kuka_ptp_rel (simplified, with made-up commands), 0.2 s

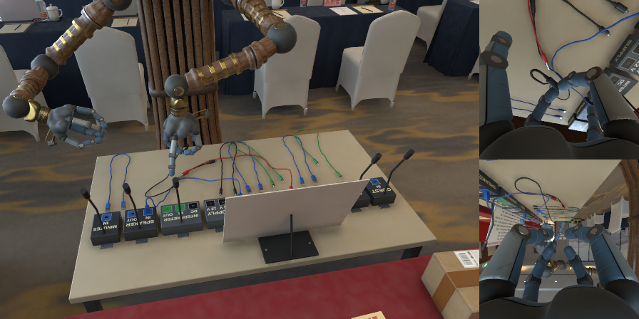R joints 91 52 -88 100 113 -89 -126, 532 -344 224, 0 88 -48, -71 34 62, 37, tips 0 -28 179, 29 0 179, 0 28 179, -29 0 179. L joints 19 82 -106 98 79 -75 -34, 611 -43 140, 0 0 -100, 44 90 0, 4, tips 0 10 161, 116 0 177, 1 -14 161, -116 0 177. Torso joints 383. Base. Camera 1773 -47 965, -79 15 -60, 19 98 0

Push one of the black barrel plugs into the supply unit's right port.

L: PTP_REL {A1 0.11, A2 -0.49, A3 0.65, A4 0.98, A5 -0.67, A6 -0.95, A7 8.60}
L: GRIP(0.0)
